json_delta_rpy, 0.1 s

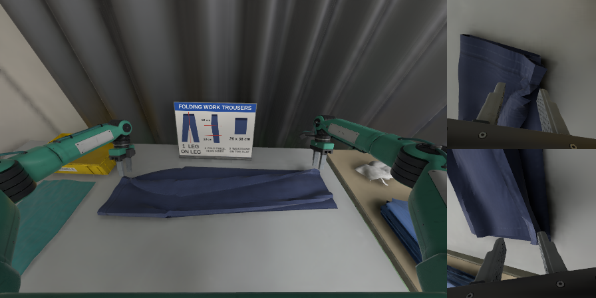R 640 -470 67, -49 2 -87, 87 -4 -49, 43. L 600 465 68, -49 2 -87, 87 -4 -49, 43. Base. Head 0 42. Camera 141 0 630, 74 0 -67, 0 -100 0

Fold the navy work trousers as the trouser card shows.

{"right": {"position": {"x": -0.3, "y": 1.7, "z": 8.9}, "rotation": {"roll": -0.3, "pitch": -2.0, "yaw": 0.0}, "grip": 0.41}, "left": {"position": {"x": 0.0, "y": -2.0, "z": 9.3}, "rotation": {"roll": -0.3, "pitch": -2.2, "yaw": 0.0}}}
